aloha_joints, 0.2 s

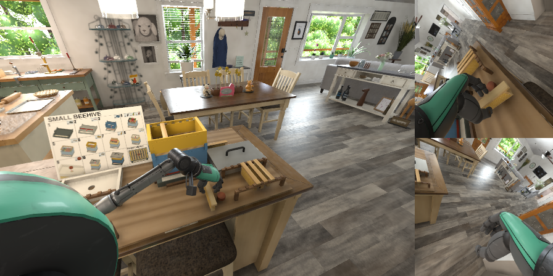R joints 64 101 -31 117 97 -82 22, 366 -405 1350, 0 0 -100, 100 -1 0, 34, tips 15 22 124, 21 72 125, 4 72 125, -13 72 122, -27 74 109. L joints 5 44 -10 108 52 -63 -28, 461 271 982, 12 13 -98, -73 69 0, 32, tips 15 -23 124, 24 -70 126, 6 -70 125, -10 -40 66, -22 -40 59. Torso joints 422. Base. Head 31 32. Camera 79 46 1503, 72 44 -53, 52 -85 0
[0.088, 0.771, -0.179, 1.887, 0.911, -1.101, -0.480, 0.33, 0.015, -0.023, 0.124, 0.024, -0.070, 0.126, 0.006, -0.070, 0.125, -0.010, -0.040, 0.066, -0.022, -0.040, 0.059, 1.113, 1.761, -0.533, 2.041, 1.694, -1.440, 0.377, 0.36, 0.015, 0.022, 0.124, 0.021, 0.072, 0.125, 0.004, 0.072, 0.125, -0.013, 0.072, 0.122, -0.027, 0.074, 0.109, 0.422, 0.000, 0.000, 0.000, 0.547, 0.558]

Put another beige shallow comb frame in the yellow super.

[0.088, 0.772, -0.179, 1.888, 0.911, -1.101, -0.480, 0.19, 0.015, -0.029, 0.124, 0.024, -0.063, 0.126, 0.006, -0.063, 0.125, -0.010, -0.040, 0.065, -0.022, -0.040, 0.059, 1.114, 1.761, -0.533, 2.041, 1.694, -1.440, 0.377, 0.36, 0.015, 0.022, 0.124, 0.021, 0.072, 0.125, 0.004, 0.071, 0.125, -0.013, 0.071, 0.122, -0.027, 0.074, 0.109, 0.422, 0.000, 0.000, 0.000, 0.544, 0.558]
